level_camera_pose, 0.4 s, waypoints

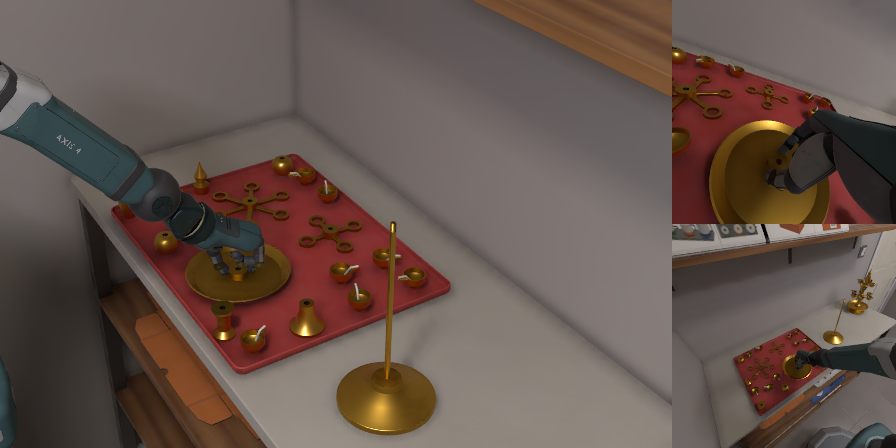R -153 909 1253, -4 95 31, 99 0 13, 15, tips 16 24 124, 15 66 125, 6 44 74. Base. Camera 930, 0 55 83, 100 0 0
R462727563496595531599500513015t500500500i500500500m500500500 B500500500

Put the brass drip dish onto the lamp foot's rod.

R462725563496595531599500513000t500519496i503483495m500500496
